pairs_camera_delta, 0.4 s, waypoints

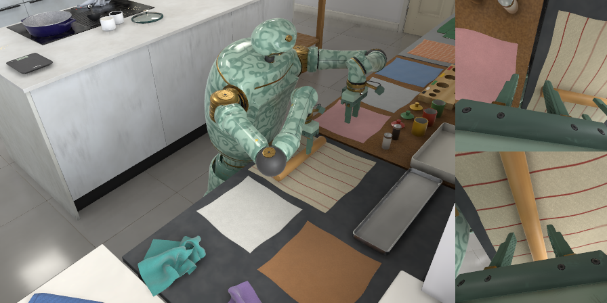R 274 -15 1481, 6 81 59, 72 37 -59, 56. L 470 -132 1510, 6 80 60, -69 47 -56, 45. Base. Camera 1734, -6 -80 -60

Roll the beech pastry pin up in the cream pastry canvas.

R: position x=+6 y=-4 z=-32 rotation rx=+1.6 ry=+21.6 rz=+15.9 grip=-3 | L: position x=+0 y=+0 z=+0
